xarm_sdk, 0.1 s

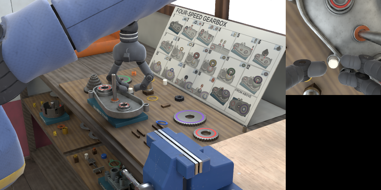R 654 -94 66, 0 0 -100, -50 87 0, 19, tips 0 -22 159, 15 20 160, -15 19 160. Base. Camera -299 -922 597, 71 58 -40, 62 -78 -2
arm.set_servo_cartesian([654.2, -94.2, 66.3, -180.0, -0.2, -149.9])
arm.set_gripper_position(107)
arm.move_thumb(0.0, -22.0, 158.8)
arm.move_index(15.2, 20.4, 160.2)
arm.move_middle(-15.2, 19.1, 159.8)
base.move(0.0, 0.0, 0.0)

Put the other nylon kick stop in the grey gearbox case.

arm.set_servo_cartesian([658.8, -94.1, 85.7, -180.1, -0.3, -150.4])
arm.set_gripper_position(110)
arm.move_thumb(0.0, -21.7, 158.8)
arm.move_index(15.2, 20.4, 160.3)
arm.move_middle(-15.2, 19.5, 159.9)
base.move(0.0, -0.1, 0.0)
